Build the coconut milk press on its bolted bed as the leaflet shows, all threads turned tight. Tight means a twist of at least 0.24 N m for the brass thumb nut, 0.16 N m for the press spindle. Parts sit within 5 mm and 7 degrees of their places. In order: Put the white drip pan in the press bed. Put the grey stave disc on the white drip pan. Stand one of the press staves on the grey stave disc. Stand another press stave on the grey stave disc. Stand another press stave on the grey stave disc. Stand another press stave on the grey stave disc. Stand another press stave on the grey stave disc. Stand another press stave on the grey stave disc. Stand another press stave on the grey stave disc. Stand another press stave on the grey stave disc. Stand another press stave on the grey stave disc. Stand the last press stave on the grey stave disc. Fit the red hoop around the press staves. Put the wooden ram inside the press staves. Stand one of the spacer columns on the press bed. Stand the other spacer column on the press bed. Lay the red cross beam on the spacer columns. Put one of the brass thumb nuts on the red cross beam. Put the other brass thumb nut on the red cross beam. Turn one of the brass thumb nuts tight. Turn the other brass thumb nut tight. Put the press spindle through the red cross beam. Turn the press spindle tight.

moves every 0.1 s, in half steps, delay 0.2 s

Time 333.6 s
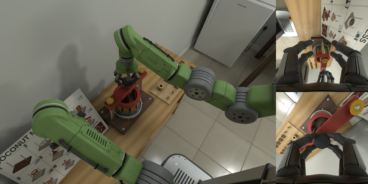C558 R496664368500600500400500493026t519480646i518522646m482521646r482479646e564623338 L458658307508596527421489560050t519533646i518467646m482466646r482533646e517627257

R502498500500614500500
R504498499500614502500t498522491i501467484m501468485r501533484
R502498500500608502500i501467484m501468485r501532484e493518504
R502498500500568500500i501467484m501468485r501532484
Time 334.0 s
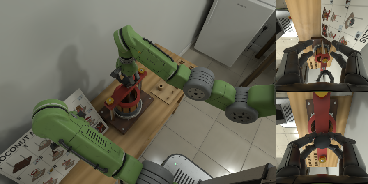C558 R496664368500600500427500568026t519480646i518522646m482521646r482479646e563624338 L458658307508596527421489560050t519533646i518467646m482466646r482533646e517627257

R502498500500526500500i501467484m501468485r501532484
Ri501467484m501469485r501532484
Ri501468485m501469486r501532485
Rt499517494i501475490m501476490r501525490
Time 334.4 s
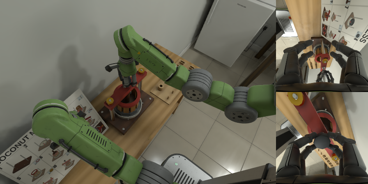C558 R496664368500600500461500592026t519479646i518522646m482521646r482479646e563626338 L458658307508596527421489560050t519533646i518467646m482466646r482533646e517627257

Rt500506498i500491497m500491497r500509497
R502498500500498500500t500499500i500501500m500501500r500499500
R504498499500494500500t500499500i500501500m500501500
R504498499500492502500t500499500i500501500m500502500r500499500
R502498500500484502500t500498500i500501500m500502500r500499500
R504498499500470500500t499495500i500505500m500505500r500495500
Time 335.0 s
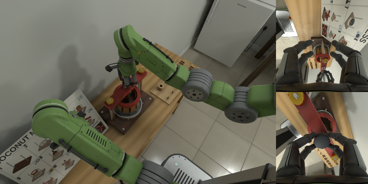C558 R496664368500600500458500591031t520477646i518524647m482523646r482476646e563626338 L458658307508596527421489560050t519533646i518467646m482466646r482533646e517627257

R504498499500438500500t499492500i500507500m500508500r500493500
R504500499500408500500m500506500r500494500
R502500500500394500500t500497500i500503500r500497500
R502498500500390500500
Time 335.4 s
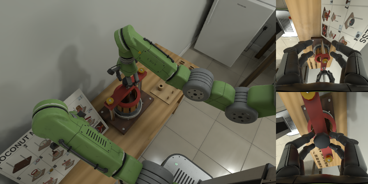C558 R496664368500600500431500573043t519470646i518529647m482529646r482471646e563625338 L458658307508596527421489560050t519533646i518467646m482466646r482533646e517627257

R502498500500388500500
R504498499500388500500
R504498499500390500500
R504498499500390500500
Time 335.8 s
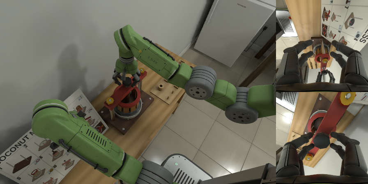C558 R495664368500600500400500502046t519469646i518531647m482531646r482469646e564622338 L458658307508596527421489560050t519533646i518467646m482466646r482533646e517627257

R502498500500390502500
R502498500500390502500e500496500
R504498499502390500500e498502500
R504498499502388500500e496502501
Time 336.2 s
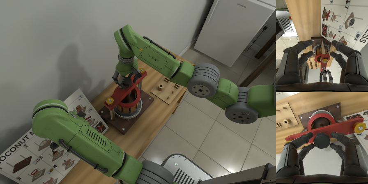C558 R495664368499600500428499430046t519469646i518531647m482531646r482469646e565618338 L458658307508596527421489560050t519533646i518467646m482466646r482533646e517627257

R502498500500388500500e496500503
R502500500500388500500e498498502
R504498499500390500500e498498502
R504498499500390500500e498502500
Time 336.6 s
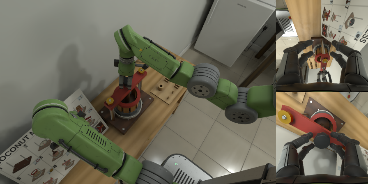C558 R495664368500600500500500400046t519469646i518531647m482531646r482469646e565618337 L458658307508596527421489560050t519533646i518467646m482466646r482533646e517627257

R504498499500388500500e498504502
R502498500500388500500e498502500
R502500500500390500500e498500500
R504500499500390502500e500500500
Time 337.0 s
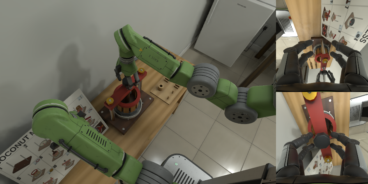C558 R496664368500600500572500430046t519469646i518531647m482531646r482469646e565618338 L458658307508596527421489560050t519533646i518467646m482466646r482533646e517627257

R504498499500390502500e500500500
R504498499500388500500e498500500
R502498500502388500500e496502501
R502498500500396500500
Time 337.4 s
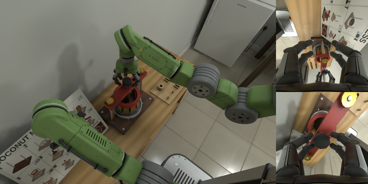C558 R496664368500600499600500502046t519469646i518531647m482531646r482469646e565618337 L458658307508596527421489560050t519533646i518467646m482466646r482533646e517627257

R502498500500434500500
R504498499500474502500
R504500499
hold
